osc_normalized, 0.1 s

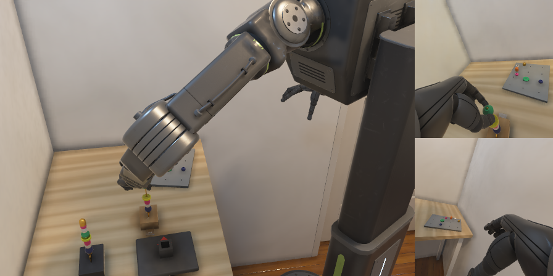R 279 -142 206, 19 47 -86, 91 25 34, 81, tips 13 -10 103, 18 89 104, 3 90 105, -11 90 102, -24 88 86. L 338 383 136, 8 -40 -91, -98 -19 0, 7, tips 13 -26 104, 13 -53 106, 5 -38 54, -9 -35 49, -18 -35 44. Base. Camera -451 785 882, 65 -51 -57, -62 -78 -1

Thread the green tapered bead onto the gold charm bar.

[0.000, 0.000, 0.000, 0.000, 0.000, 0.000, -1.00, 0.000, 0.000, 0.000, 0.000, 0.000, 0.000, 0.000, 0.000, 0.000, 0.000, 0.000, 0.000, 0.000, 0.000, 0.000, 0.000, 0.001, -0.032, 0.000, 0.000, 0.000, 1.00, 0.000, 0.000, 0.000, 0.000, 0.000, 0.000, 0.000, 0.000, 0.000, 0.000, 0.000, 0.000, 0.000, 0.000, 0.000, 0.000, 0.000, 0.000]
